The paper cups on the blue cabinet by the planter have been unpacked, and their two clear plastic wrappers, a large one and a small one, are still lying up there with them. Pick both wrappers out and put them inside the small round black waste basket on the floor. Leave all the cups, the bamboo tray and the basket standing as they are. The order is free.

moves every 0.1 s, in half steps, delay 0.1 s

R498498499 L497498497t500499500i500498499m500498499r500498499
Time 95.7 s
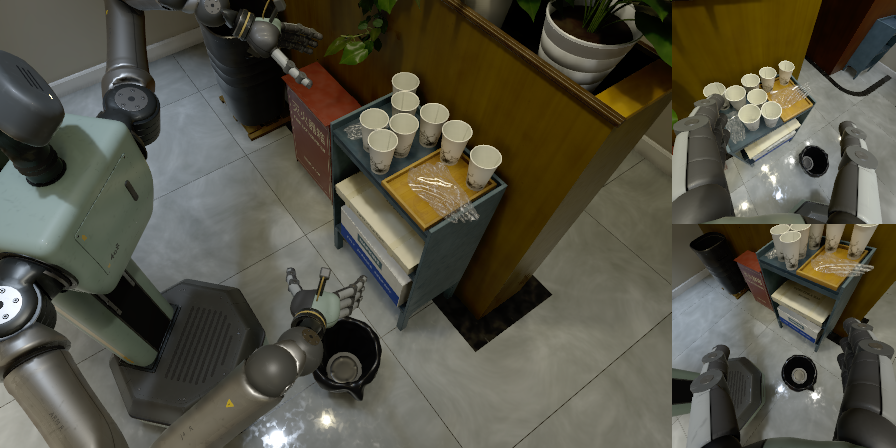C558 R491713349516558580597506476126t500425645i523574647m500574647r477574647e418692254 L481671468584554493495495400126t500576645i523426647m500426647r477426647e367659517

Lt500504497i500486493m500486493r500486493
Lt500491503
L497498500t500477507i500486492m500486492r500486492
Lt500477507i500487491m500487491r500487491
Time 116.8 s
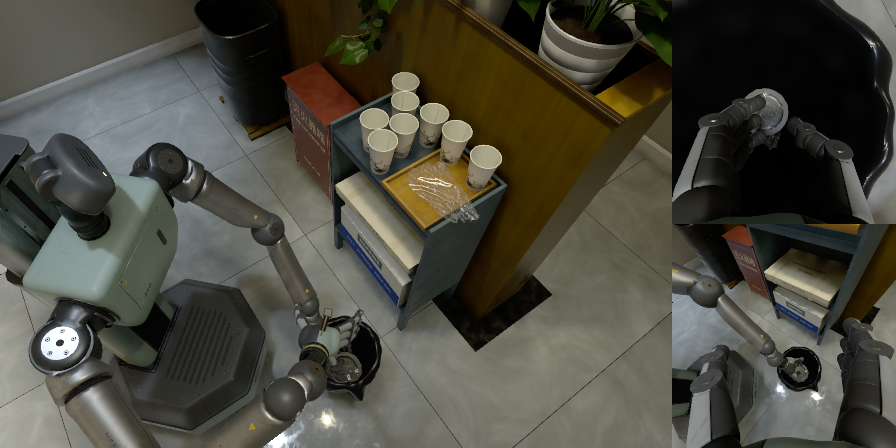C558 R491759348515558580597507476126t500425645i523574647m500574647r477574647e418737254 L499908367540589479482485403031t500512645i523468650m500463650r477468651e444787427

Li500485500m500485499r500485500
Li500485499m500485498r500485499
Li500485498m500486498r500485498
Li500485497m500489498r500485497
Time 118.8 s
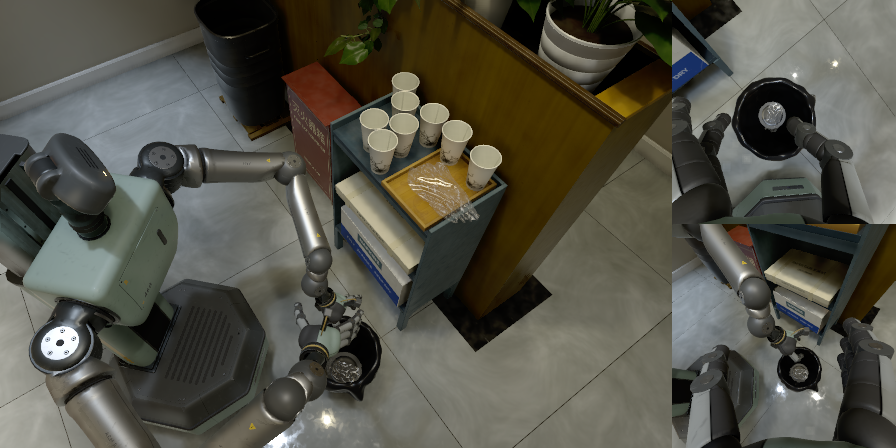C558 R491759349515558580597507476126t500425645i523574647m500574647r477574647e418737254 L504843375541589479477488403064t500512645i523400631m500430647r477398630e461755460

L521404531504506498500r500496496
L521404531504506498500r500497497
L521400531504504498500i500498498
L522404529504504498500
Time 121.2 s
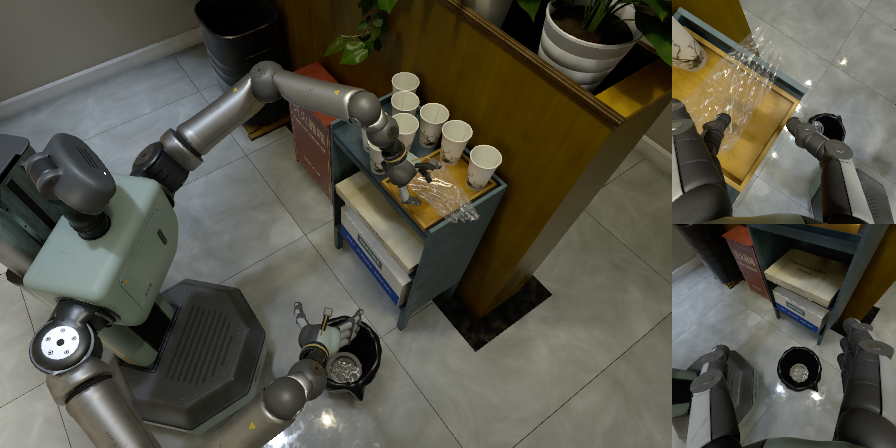C558 R491759349516558580597507476126t500425645i523574647m500574647r477574647e418737254 L551746427545587480454504411064t500512645i523396628m500430647r477396628e454691475

L523502519501500498500
L509498508501500498500
hold
hold
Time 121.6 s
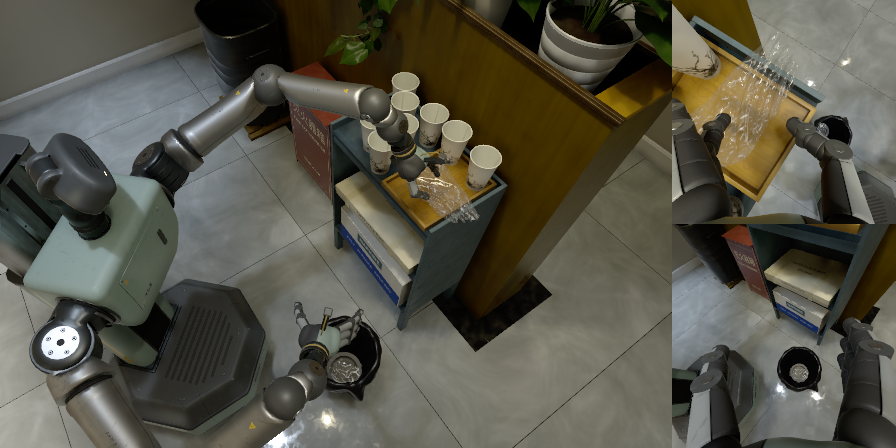C558 R491759349515558580597507476126t500425645i523574647m500574647r477574647e418737254 L556746431546587481453505412064t500512645i523396628m500430647r477396628e455692473

L497498500
hold
hold
L496500499
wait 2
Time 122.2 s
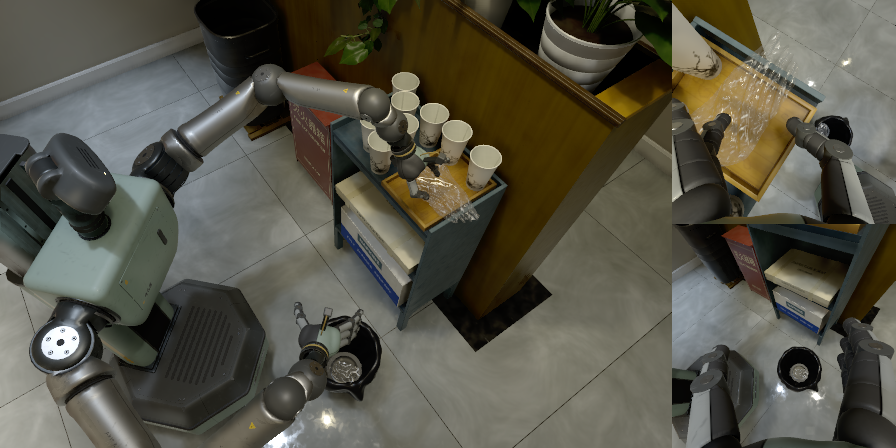C558 R491759349515558580597507476126t500425645i523574647m500574647r477574647e418737254 L556746431546587481454505412064t500512645i523396628m500430647r477396628e455692473

L502514501
L506532502
L509546505
L510548506
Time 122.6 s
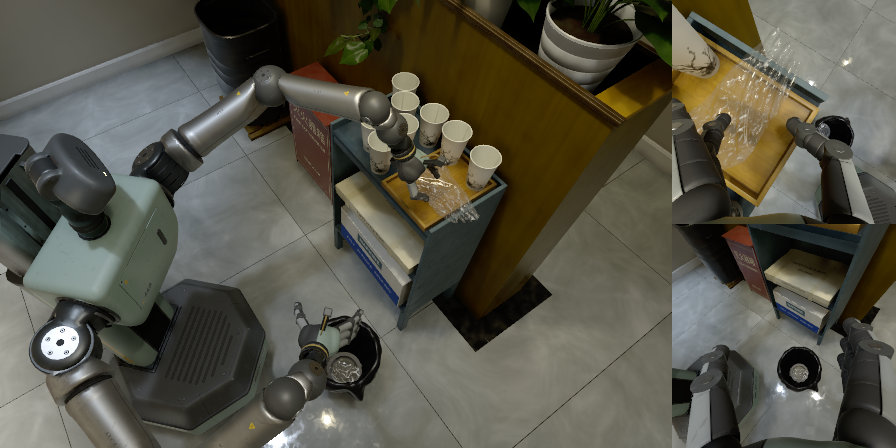C558 R491759349516558580597507476126t500425645i523574647m500574647r477574647e418737254 L556750431546587481454505412064t500512645i523396628m500430647r477396628e455694474

L509544505
L506538502
L503532503
L500524503
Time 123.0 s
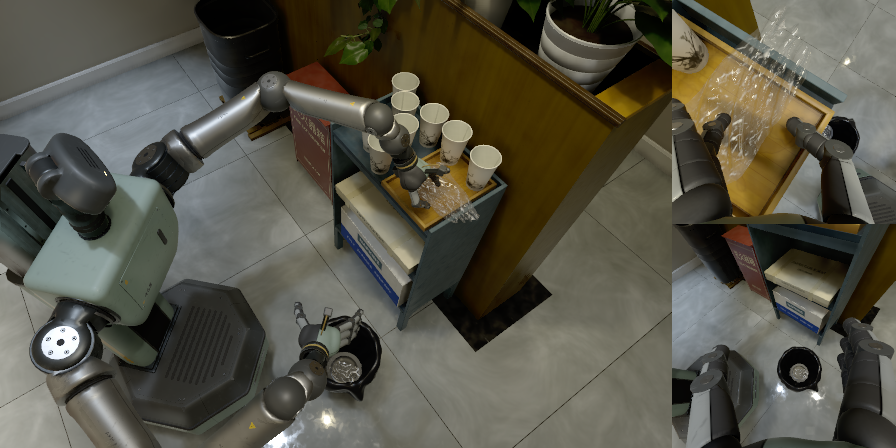C558 R491759349515558580597507476126t500425645i523574647m500574647r477574647e418737254 L559760432546587481454505412064t500512645i523396628m500430647r477396628e457699474

L497518500
L498512499
L498506499
hold
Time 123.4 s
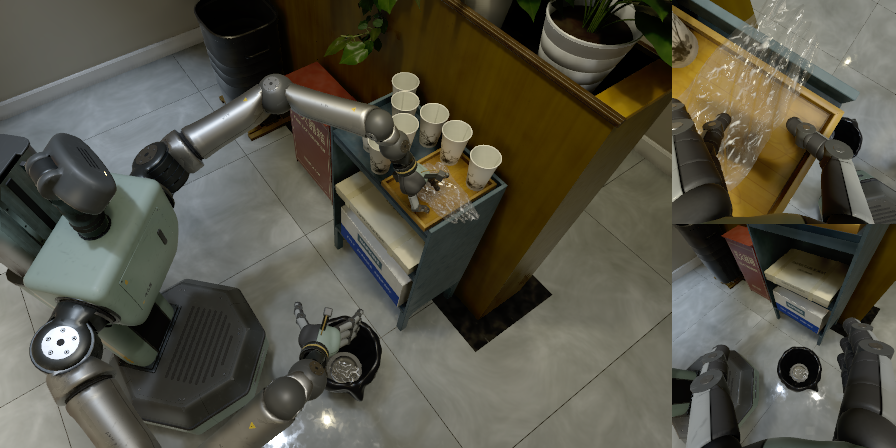C558 R491759349515558580597507476126t500425645i523574647m500574647r477574647e418737254 L559765432546587481454505412064t500512645i523396628m500430647r477396628e457701475

hold
Lm500503500
Lm500513503
Lt500501500m500515503
Lt500502501m500515503
